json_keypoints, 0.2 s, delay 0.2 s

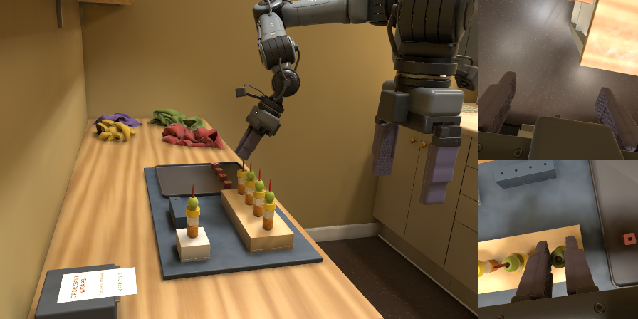R 443 -194 165, 50 0 -87, 0 -100 0, 19. L 390 372 293, 0 0 -100, 0 -100 0, 94. Base. Camera 746 806 471, -27 -92 -30, -96 27 4
{"right": {"points": [383.0, -193.5, 268.9, 442.7, -174.5, 164.7, 442.5, -213.6, 164.8]}, "left": {"points": [390.2, 371.9, 413.4, 390.2, 314.9, 293.3, 390.2, 428.9, 293.4]}, "base": [0.0, 0.0, 0.000]}

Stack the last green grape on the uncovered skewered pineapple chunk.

{"right": {"points": [383.0, -194.6, 237.7, 442.8, -176.2, 133.6, 442.7, -213.8, 133.7]}, "left": {"points": [390.3, 371.9, 413.4, 390.3, 314.9, 293.4, 390.3, 428.9, 293.4]}, "base": [0.1, -0.2, 0.000]}
